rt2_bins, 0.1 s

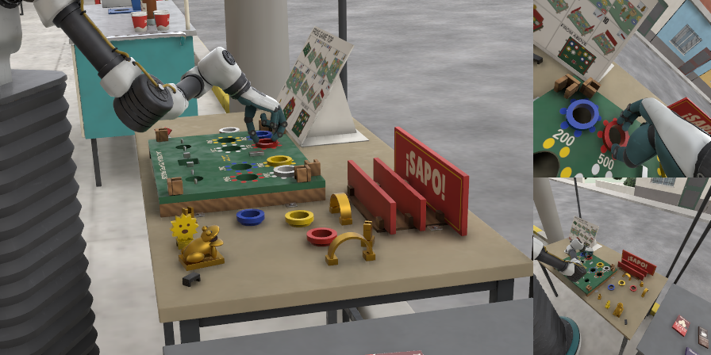R 394 -517 69, 3 -2 -100, 51 -86 3, 32, tips 13 22 124, 23 72 125, 6 66 124, -10 40 60, -21 40 54. Base. Camera -1426 -1193 600, 89 33 -31, 34 -94 -4

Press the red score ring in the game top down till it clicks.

0 129 127 136 128 128 128 140 128 119 129 129 135 129 128 135 129 129 128 130 127 128 130 128 128 128
